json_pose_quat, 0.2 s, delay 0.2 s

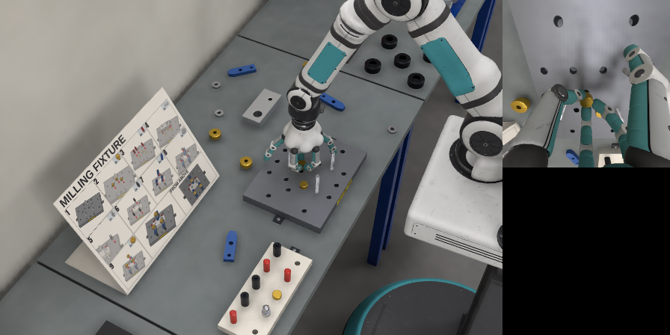R 492 -14 60, 0 0 -100, -52 86 0, 17, tips 0 -15 146, 88 -28 145, 10 14 146, -10 14 146, -89 -29 145. Base. Camera 43 1153 1497, 30 -58 -76, -90 -43 -2
{"arm": {"position": [0.492, -0.014, 0.060], "rotation": [0.001, 0.269, -0.963, 0.000], "gripper": 0.017, "thumb": [0.000, -0.015, 0.146], "index": [0.088, -0.028, 0.145], "middle": [0.010, 0.014, 0.146], "ring": [-0.010, 0.014, 0.146], "little": [-0.089, -0.029, 0.145]}, "base": [0.000, 0.000, 0.000]}

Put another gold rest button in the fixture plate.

{"arm": {"position": [0.493, -0.014, 0.057], "gripper": 0.001, "thumb": [0.000, -0.002, 0.137], "middle": [0.002, 0.004, 0.139], "ring": [-0.001, 0.002, 0.138]}}
